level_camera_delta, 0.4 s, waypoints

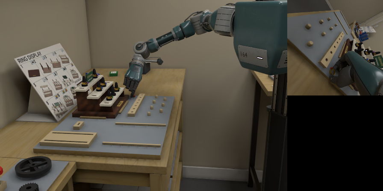R -69 445 1426, -28 96 3, -10 0 -100, 9, tips 15 30 124, 15 64 125, 6 44 73, -10 40 66, -21 39 59. Base. Camera 478, -1 30 95, 100 4 0

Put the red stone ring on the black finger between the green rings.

R493440485500481500491t500505499i501496499m500500495r500501496l500501497 B500500500
